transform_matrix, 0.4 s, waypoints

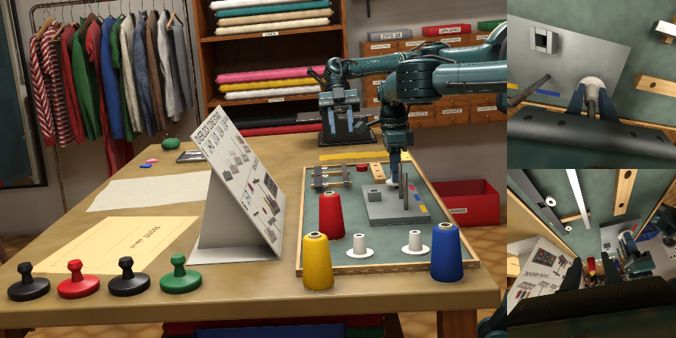R 494 -271 154, -2 70 -71, -100 -1 1, 36. L 374 -130 59, 0 0 -100, 0 -100 0, 25. Base. Camera 539 1387 476, 12 -96 -24, -99 -10 -10
right matrix: 0.001 -1.000 -0.020 0.494 -0.712 -0.015 0.702 -0.271 -0.702 0.013 -0.712 0.154; gripper: 0.036
left matrix: 1.000 0.003 0.003 0.374 0.003 -1.000 -0.001 -0.130 0.003 0.001 -1.000 0.059; gripper: 0.025
base: 0.000 0.000 0.000

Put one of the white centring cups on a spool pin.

right matrix: 0.001 -1.000 -0.019 0.494 -0.712 -0.015 0.702 -0.272 -0.702 0.013 -0.712 0.154
left matrix: 1.000 0.002 0.000 0.374 0.002 -1.000 -0.001 -0.130 0.000 0.001 -1.000 0.045; gripper: 0.021
